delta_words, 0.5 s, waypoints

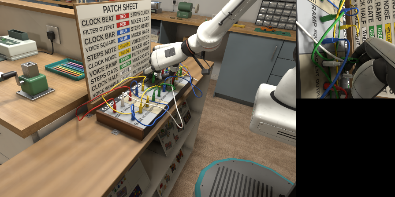R 67 373 817, -11 80 59, -98 0 -18, 12, tips 25 43 155, 25 90 157, 9 62 107, -14 58 93, -31 56 84. Base. Camera 421, 3 51 86, 100 -6 0

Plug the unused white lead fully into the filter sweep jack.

R left 3 up 19 away 6 tipaway 0 close 3t499502500i500498500m500500499r500500501l500500501 B500500500
